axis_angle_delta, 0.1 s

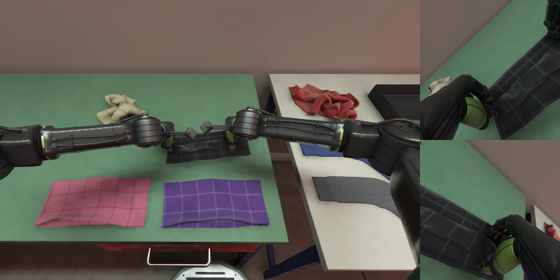R 537 -69 842, -1 1 -100, 100 5 -1, 51, tips 15 12 125, 21 78 125, 4 78 125, -13 79 122, -27 86 110. L 515 139 840, -1 1 -100, -100 -2 1, 4, tips 16 -35 123, 21 -53 125, 4 -55 124, -13 -49 122, -28 -52 109. Base. Head 0 52. Camera 99 1 1403, 62 0 -79, 0 -100 0

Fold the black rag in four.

right position: 0.4 -0.1 0.0; rotation: -0.09 -0.62 -0.78 0.1; gripper: 4.3; thumb: 0.0 0.4 0.0; index: 0.0 -0.5 0.0; middle: 0.0 -0.5 0.0; ring: 0.0 -0.5 0.0; little: -0.1 0.5 -0.1
left position: 0.1 0.0 0.0; gripper: 0.0; thumb: 0.1 -1.1 -0.3; index: -0.1 0.7 -0.2; middle: 0.0 0.2 -0.1; ring: 0.0 0.0 0.0; little: 0.1 0.0 0.0
base: 0.0 0.0 0.0
head: -0.1 0.0
